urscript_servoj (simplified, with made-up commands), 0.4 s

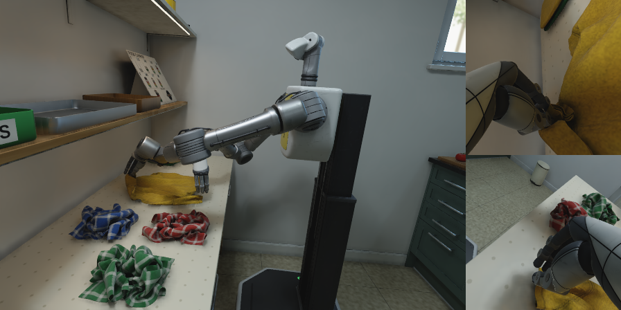R joints 33 19 -43 114 66 -89 -27, 453 41 855, -10 -2 -100, -21 98 0, 6, tips 17 40 134, 25 61 135, 7 62 136, -11 62 131. L joints 66 27 -80 70 41 -24 4, 819 -6 869, 51 5 -86, -33 93 -14, 0, tips 17 -43 135, 24 -58 136, 8 -59 137, -11 -52 132. Torso joints 750. Base. Camera 250 1104 1313, 8 -96 -26, -99 -10 7
right: servoj([0.5816, 0.3231, -0.7529, 1.9963, 1.1521, -1.5520, -0.4686])
right: rq_move(240)
right: set_thumb([0.017, 0.040, 0.134])
right: set_index([0.025, 0.061, 0.135])
right: set_middle([0.007, 0.062, 0.136])
right: set_ring([-0.011, 0.062, 0.131])
left: servoj([1.1490, 0.4764, -1.4048, 1.2245, 0.7123, -0.4110, 0.0647])
left: rq_move(255)
left: set_thumb([0.017, -0.043, 0.135])
left: set_index([0.024, -0.058, 0.136])
left: set_middle([0.008, -0.059, 0.137])
left: set_ring([-0.011, -0.052, 0.132])
set_torso([0.750])
set_base([0.000, 0.000, 0.0000])

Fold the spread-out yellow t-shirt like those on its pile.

right: servoj([0.5580, 0.3438, -0.7392, 2.0291, 1.1779, -1.5641, -0.4440])
left: servoj([1.1508, 0.4597, -1.4159, 1.1863, 0.7176, -0.3811, 0.0388])
left: set_thumb([0.023, -0.085, 0.113])
left: set_index([0.020, -0.034, 0.124])
left: set_middle([0.006, -0.044, 0.129])
set_base([0.000, 0.000, 0.0001])
